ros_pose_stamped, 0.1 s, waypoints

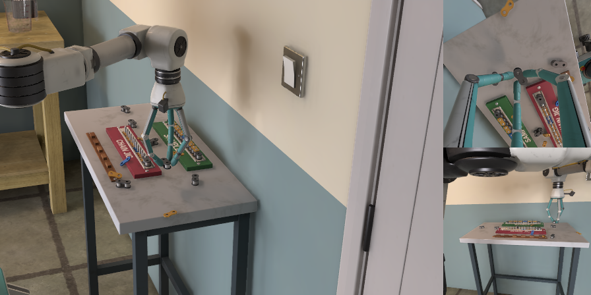R 522 -450 72, 0 0 -100, -53 85 0, 16, tips 0 -13 199, 17 10 200, -10 5 198. Base. Camera 12 -1834 756, 39 83 -40, 91 -41 3
pose: {position: {x: 0.5222, y: -0.4503, z: 0.0716}, orientation: {x: -0.277, y: 0.961, z: -0.002, w: 0.001}}
gripper: {position: 0.0162}
thumb: {thumb_x: 0.0000, thumb_y: -0.0131, thumb_z: 0.1991}
index: {index_x: 0.0168, index_y: 0.0096, index_z: 0.1995}
middle: {middle_x: -0.0098, middle_y: 0.0054, middle_z: 0.1984}
base: {forward: 0.0000, left: 0.0000, turn_left: 0.000}

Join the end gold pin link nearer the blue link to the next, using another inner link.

pose: {position: {x: 0.5143, y: -0.3435, z: 0.0794}, orientation: {x: -0.287, y: 0.958, z: -0.002, w: -0.001}}
gripper: {position: 0.0018}
thumb: {thumb_x: 0.0000, thumb_y: -0.0108, thumb_z: 0.1985}
index: {index_x: 0.0104, index_y: 0.0050, index_z: 0.1974}
middle: {middle_x: -0.0071, middle_y: 0.0068, middle_z: 0.1978}
base: {forward: 0.0000, left: 0.0004, turn_left: 0.000}
